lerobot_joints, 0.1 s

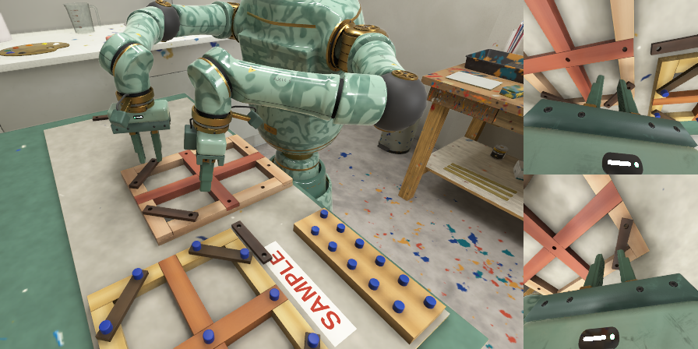R joints 112 -8 -104 47 -105 103 -36, 591 47 79, 0 0 -100, 85 -53 0, 25. L joints 102 46 -85 101 119 -103 55, 554 205 80, 15 -9 -98, 54 84 0, 25. Torso joints 240. Base. Camera 806 626 454, -56 -57 -60, -72 69 1
{"right_j1.pos": 111.7, "right_j2.pos": -8.3, "right_j3.pos": -103.6, "right_j4.pos": 47.5, "right_j5.pos": -105.4, "right_j6.pos": 103.2, "right_j7.pos": -36.2, "right_grip.pos": 23, "left_j1.pos": 102.2, "left_j2.pos": 45.8, "left_j3.pos": -84.9, "left_j4.pos": 101.2, "left_j5.pos": 118.9, "left_j6.pos": -103.1, "left_j7.pos": 55.0, "left_grip.pos": 23, "t1.pos": 239.8, "forward.pos": 0.0, "left.pos": 0.0, "turn_left.pos": 0.0}

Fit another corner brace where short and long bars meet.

{"right_j1.pos": 111.6, "right_j2.pos": -8.7, "right_j3.pos": -103.7, "right_j4.pos": 46.8, "right_j5.pos": -105.4, "right_j6.pos": 103.3, "right_j7.pos": -36.6, "right_grip.pos": 23, "left_j1.pos": 102.1, "left_j2.pos": 45.9, "left_j3.pos": -84.9, "left_j4.pos": 101.0, "left_j5.pos": 118.9, "left_j6.pos": -103.1, "left_j7.pos": 54.7, "left_grip.pos": 23, "t1.pos": 239.8, "forward.pos": 0.7, "left.pos": -26.2, "turn_left.pos": 2.6}
